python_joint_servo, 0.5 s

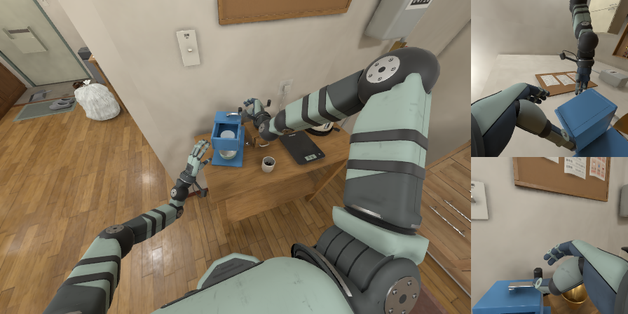R joints 137 29 12 112 1 53 26, 640 -251 278, 77 41 -49, 60 -72 34, 36, tips 13 15 104, 20 64 105, 5 63 105, -8 34 55. L joints 55 13 68 58 -75 -15 -98, 554 -63 168, 58 -81 -5, -3 4 -100, 81, tips 13 10 103, 18 -89 104, 3 -89 105, -11 -90 102. Torso joints 704. Camera 125 -26 670, 58 -21 -79, -34 -94 0
right.servo_j([2.384, 0.504, 0.210, 1.954, 0.023, 0.932, 0.452])
right.gripper.move(0.036)
right.move_thumb(0.013, 0.015, 0.104)
right.move_index(0.020, 0.064, 0.105)
right.move_middle(0.005, 0.063, 0.105)
right.move_ring(-0.008, 0.034, 0.055)
left.servo_j([0.957, 0.225, 1.182, 1.010, -1.315, -0.259, -1.702])
left.gripper.move(0.081)
left.move_thumb(0.013, 0.010, 0.103)
left.move_index(0.018, -0.089, 0.104)
left.move_middle(0.003, -0.089, 0.105)
left.move_ring(-0.011, -0.090, 0.102)
torso.move(0.704)

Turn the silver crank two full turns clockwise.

right.servo_j([2.254, 0.451, 0.290, 1.824, 0.072, 0.926, 0.498])
right.move_thumb(0.013, 0.014, 0.104)
right.move_middle(0.005, 0.064, 0.105)
left.servo_j([0.868, -0.007, 1.387, 0.621, -1.218, -0.439, -1.608])
